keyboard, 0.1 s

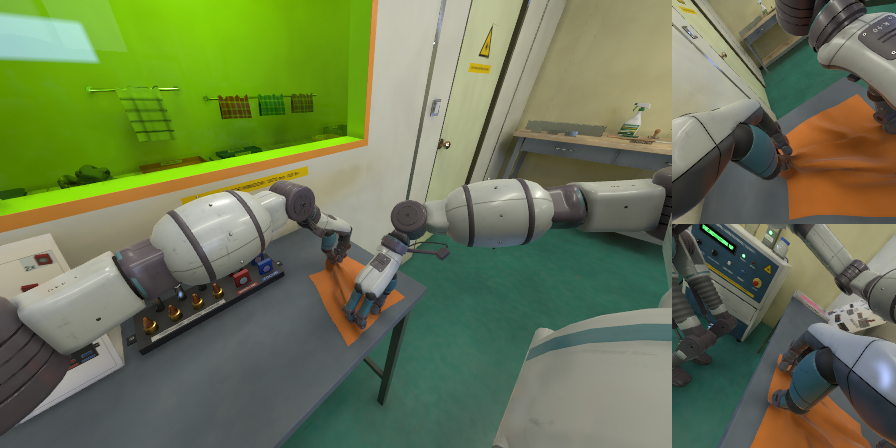R 79 480 352, -13 99 -10, -74 -17 -66, 36, tips 21 30 153, 30 86 154, 6 87 155. L -1 444 521, 0 100 0, -74 0 -67, 0, tips 21 -49 152, 30 -67 154, 6 -66 153. Base. Head -42 32. Camera 507, 0 53 85, 100 0 0

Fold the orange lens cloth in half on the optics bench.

L> a1 r3 s2
